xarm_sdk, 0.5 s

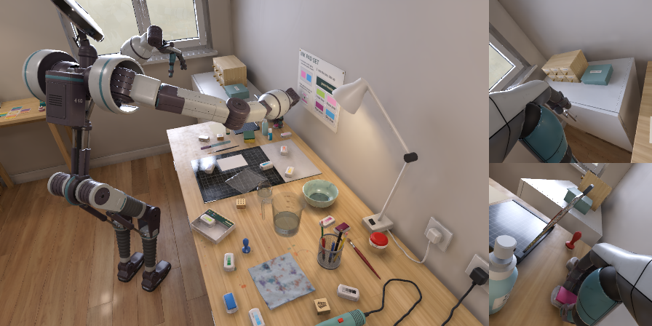R 793 -648 26, 3 1 -100, 76 64 3, 24, tips 22 35 153, 33 79 154, 9 80 155. L 676 -48 349, 0 0 -100, -100 0 0, 119, tips 22 14 152, 34 -129 154, 9 -130 154. Base. Camera -857 -1140 935, 75 33 -57, 38 -92 -5
right.set_servo_cartesian([792.6, -648.4, 25.6, 178.2, 0.8, 130.0])
right.set_gripper_position(171)
right.move_thumb(21.5, 35.2, 153.2)
right.move_index(33.1, 79.1, 154.3)
right.move_middle(8.8, 79.9, 154.7)
left.set_servo_cartesian([676.0, -47.5, 348.8, 179.9, -0.2, -90.0])
left.set_gripper_position(850)
left.move_thumb(21.5, 13.7, 151.9)
left.move_index(33.6, -129.4, 153.7)
left.move_middle(8.9, -130.2, 154.5)
base.move(0.0, 0.0, 0.0)

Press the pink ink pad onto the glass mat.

right.set_servo_cartesian([791.3, -647.9, 59.8, 176.3, 0.9, 130.3])
right.set_gripper_position(59)
right.move_thumb(22.4, 48.1, 150.1)
right.move_index(33.2, 73.4, 153.4)
right.move_middle(8.9, 71.0, 151.8)
left.set_servo_cartesian([677.4, -53.9, 351.9, 177.5, -5.0, -89.4])
left.set_gripper_position(743)
left.move_thumb(21.6, 3.5, 153.1)
left.move_index(33.6, -116.5, 154.8)
left.move_middle(8.9, -119.9, 154.4)
